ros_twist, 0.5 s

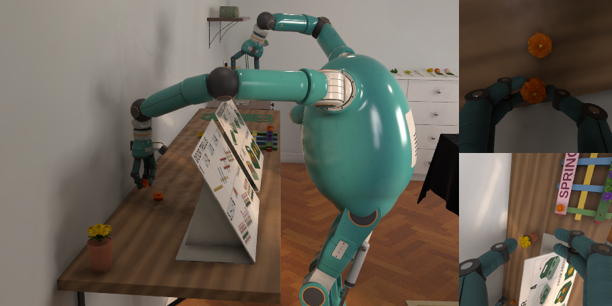R 471 -238 334, 43 0 -90, -82 -42 -39, 49, tips 0 -34 145, 12 33 147, -12 32 147. L 576 404 53, 3 0 -100, 2 100 1, 22, tips 0 20 145, 12 -20 146, -12 -19 146. Base. Camera -212 1763 582, 33 -91 -27, -94 -34 1

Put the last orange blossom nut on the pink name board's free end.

right_twist: {linear: {x: 0.000, y: 0.000, z: 0.000}, angular: {x: 0.00, y: 0.00, z: 0.00}}
right_gripper: {position: 0.049}
right_thumb: {thumb_x: 0.000, thumb_y: 0.000, thumb_z: 0.000}
right_index: {index_x: 0.000, index_y: 0.000, index_z: 0.000}
right_middle: {middle_x: 0.000, middle_y: 0.000, middle_z: 0.000}
left_twist: {linear: {x: -0.045, y: -0.132, z: 0.201}, angular: {x: -0.01, y: -0.29, z: -0.19}}
left_gripper: {position: 0.007}
left_thumb: {thumb_x: 0.000, thumb_y: 0.003, thumb_z: 0.002}
left_index: {index_x: 0.000, index_y: 0.000, index_z: 0.000}
left_middle: {middle_x: 0.000, middle_y: -0.002, middle_z: 0.000}
cmd_vel: {linear: {x: 0.000, y: 0.000}, angular: {z: 0.000}}
